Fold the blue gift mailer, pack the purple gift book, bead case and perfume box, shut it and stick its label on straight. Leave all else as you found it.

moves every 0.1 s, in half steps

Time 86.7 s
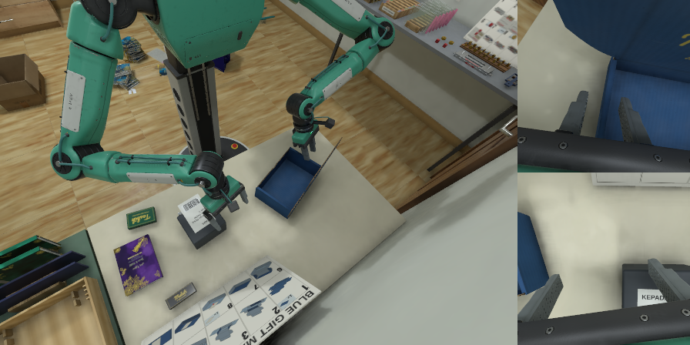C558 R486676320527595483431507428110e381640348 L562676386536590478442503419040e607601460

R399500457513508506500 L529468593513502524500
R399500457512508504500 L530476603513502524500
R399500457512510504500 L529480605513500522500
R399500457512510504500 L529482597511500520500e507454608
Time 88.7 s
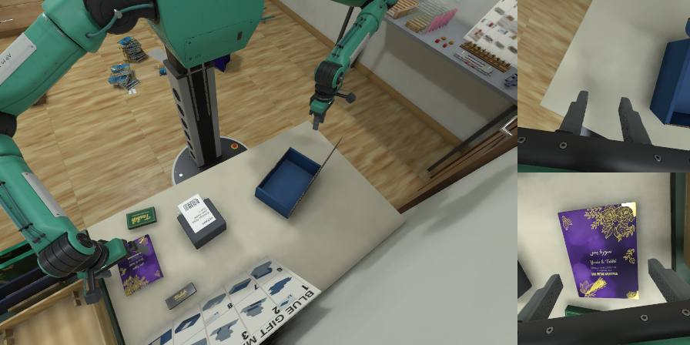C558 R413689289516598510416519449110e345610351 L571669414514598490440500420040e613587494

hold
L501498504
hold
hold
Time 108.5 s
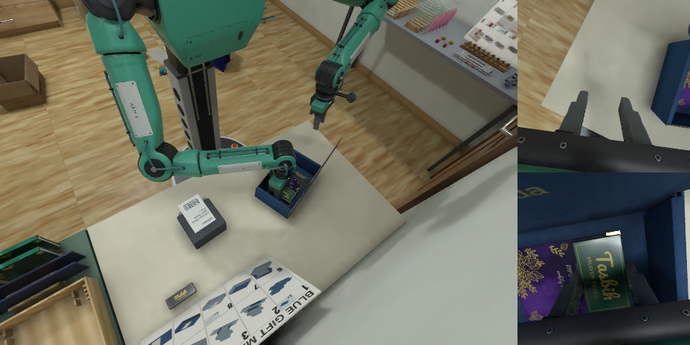C558 R535697352515598488441500419053e433649354 L572669415514598489440500420040e613587495

R496498501
hold
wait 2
R496498499
hold
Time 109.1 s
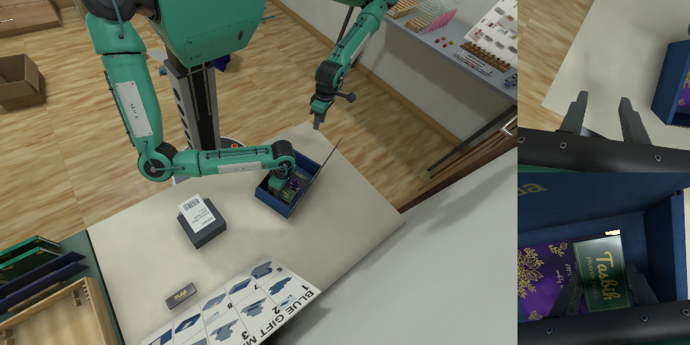C558 R535697352515598488441500419053e433649354 L572669415514598489440500420040e613587495

R496498499
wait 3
R498498500500500500515
R498498500500500500511
hold
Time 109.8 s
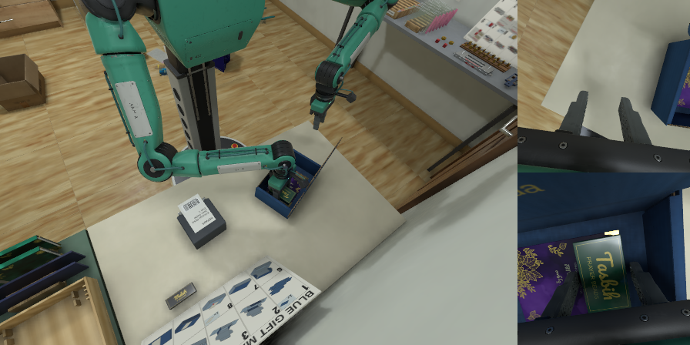C558 R535697352515598488441500419067e433649353 L572669415514598489440500420040e613587495

hold
R496492499
R496478501
R498450502
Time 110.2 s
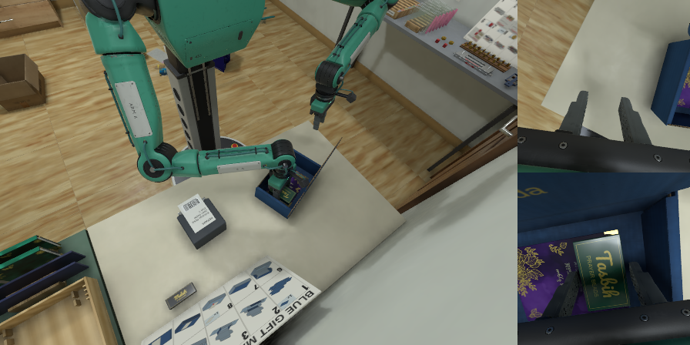C558 R534696352515598489441500419064e433649353 L572669415514598489440500420040e613587495

R498418500
R488410488
R470426471502502500500
R452452453502506500500
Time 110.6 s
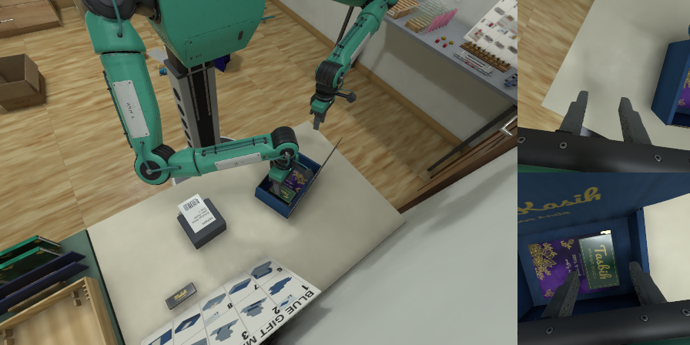C558 R532679349516598489440500420064e433646348 L572669415514598489440500420040e613587495

R437478434500508502500
R428494425500510502500
R426498423502510500500e430482470
R426498425502510500500
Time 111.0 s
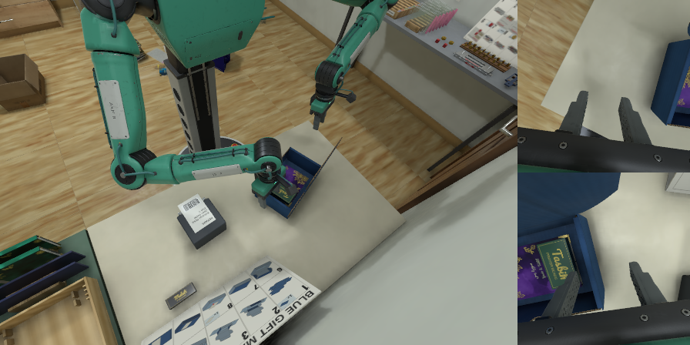C558 R517676334514598489435501424064e419643343 L572669415514598489440500420040e613587495

R426498425500510502500
R426498425500510502500
R426498425502508500500
R428498425502508500500
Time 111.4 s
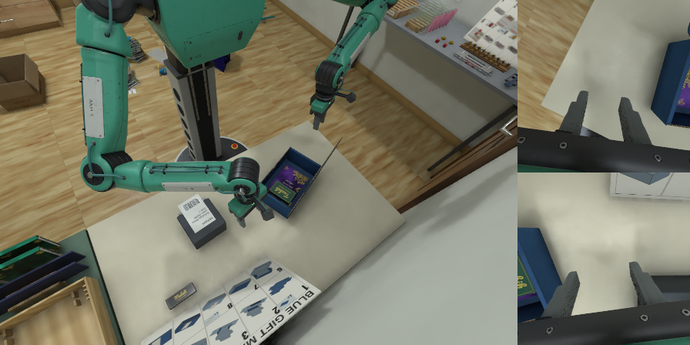C558 R503676320512599488430500429064e404639339 L572669415514598489440500420040e613587495

R426498423500510502500
R428498425500510502500
R428498425500510500500
R428498425500510500500
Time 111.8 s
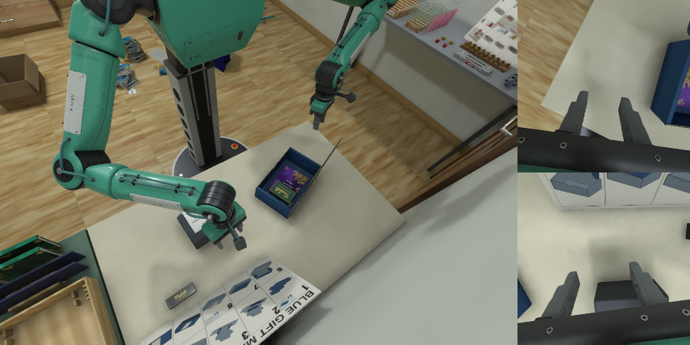C558 R488676303511599488425500433064e392634337 L572669415514598489440500420040e613587495

R426498425500510502500
R426498425500510502500
R428498425502508500500
R428496425502508500500
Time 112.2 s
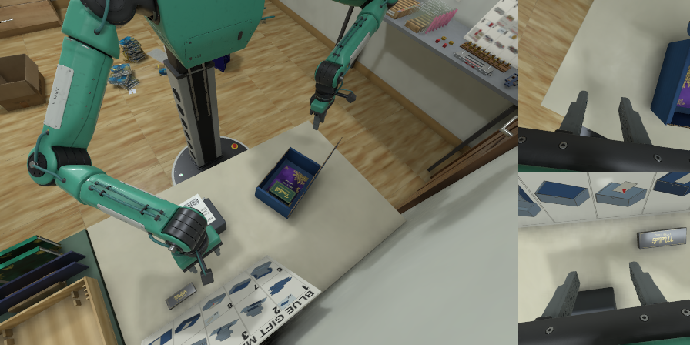C558 R469676285509599489420501440064e383628336 L572669415514598489440500420040e613587495

R428496425500510502500
R433506430500510502500
R440524437500508500500
R456546455500506500500
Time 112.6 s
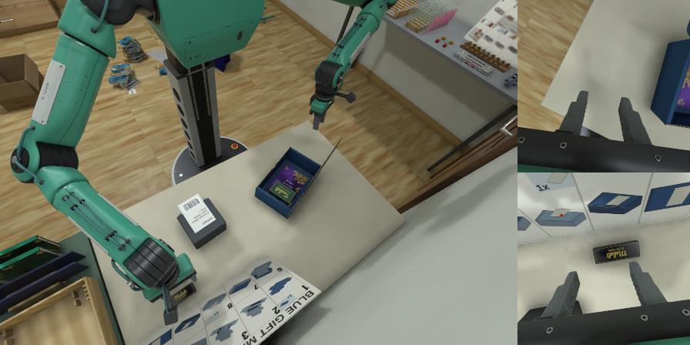C558 R455678269508599489416501445064e378624335 L572669415514598489440500420040e613587495

R477566479
R493560495
R500528502
Re503496496
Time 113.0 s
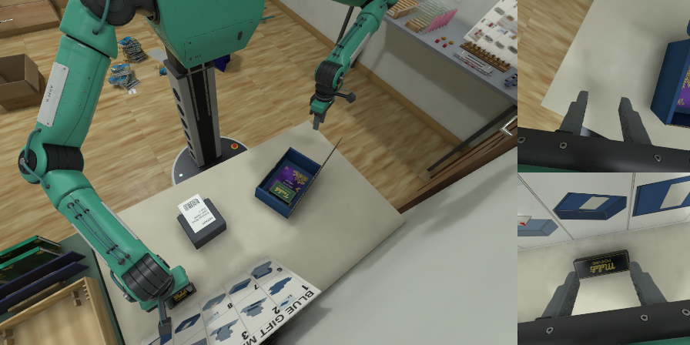C558 R452690266508599489416501446064e380627336 L572669415514598490440500420040e613587495

hold
R500498502
hold
hold
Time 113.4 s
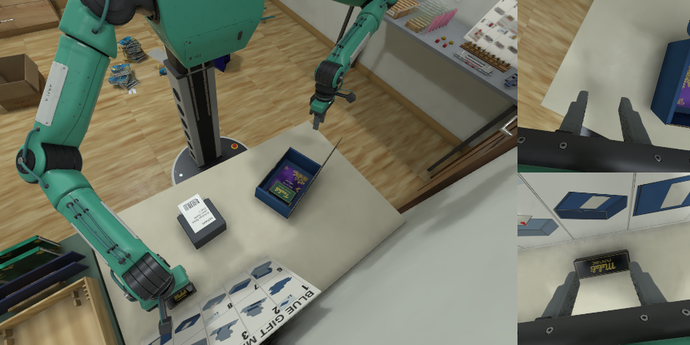C558 R452690266508599489416500446064e379626336 L572669415514598490440500420040e613587495

hold
R502496502
hold
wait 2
R500498502498500500540
